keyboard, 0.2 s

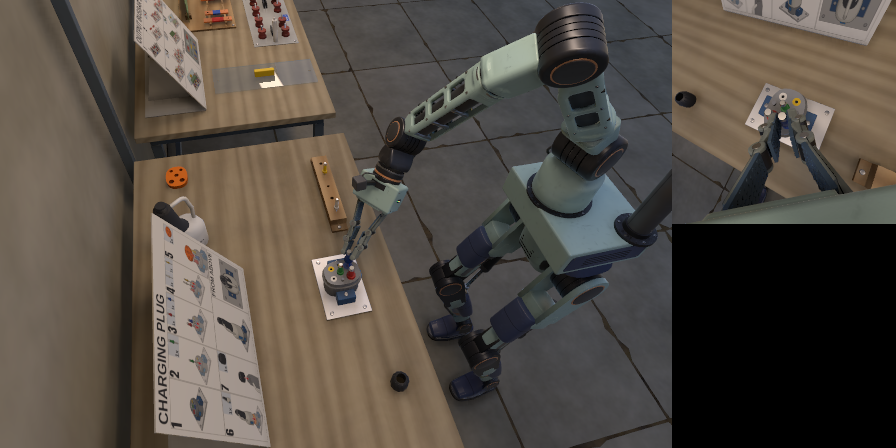R 74 876 604, -35 82 -45, -79 0 62, 12. Base. Camera 999, 3 79 61, 100 -4 0

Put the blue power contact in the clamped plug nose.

> f12 x12
